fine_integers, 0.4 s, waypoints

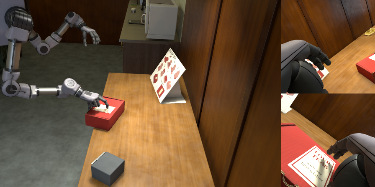R 383 -386 870, 30 -22 -93, 75 -55 37, 96, tips 15 -16 122, 26 106 124, 5 107 125, -11 40 66, -27 38 59. L 511 74 1118, -4 -47 -88, -48 78 -40, 78, tips 15 0 125, 25 -93 125, 5 -93 125, -15 -93 122, -38 -93 107. Base. Camera -122 -1708 1763, 45 75 -49, 87 -49 5
38287,-38648,87037,24915,12577,2455,9600,1456,-1574,12173,2594,10551,12404,500,10651,12510,-1130,3998,6594,-2710,3789,5944,51075,7429,111760,7073,-28115,6951,7787,1540,-31,12452,2473,-9305,12502,500,-9332,12513,-1491,-9299,12160,-3766,-9258,10745,0,0,0

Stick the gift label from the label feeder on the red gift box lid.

41247,-40354,87118,24188,13930,2697,8986,1565,-919,12399,2603,10553,12403,500,10628,12500,-1137,4023,6591,-2738,3783,5953,51144,7421,111791,7072,-28120,6953,7747,1534,-44,12454,2471,-9308,12500,500,-9304,12514,-1507,-9279,12161,-3753,-9264,10742,8,-9,0
